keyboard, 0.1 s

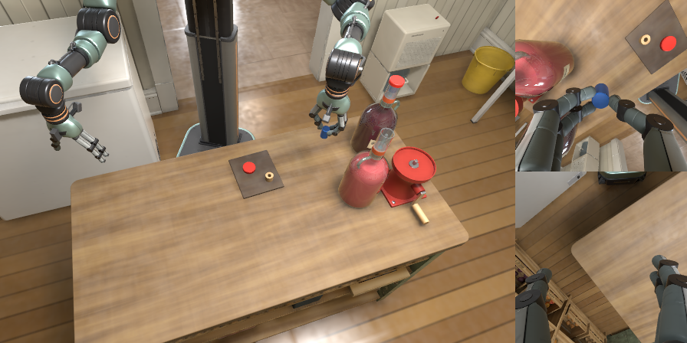R -501 836 635, 0 100 0, 98 0 -20, 126, tips 0 -75 146, 12 74 147, -12 74 147. L 231 767 691, 3 100 5, -91 1 42, 15, tips 0 18 145, 12 -15 146, -12 -14 147. Base. Camera 1824, 3 82 57, 100 -4 0

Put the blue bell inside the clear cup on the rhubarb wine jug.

L> d15 r17 s3 x15
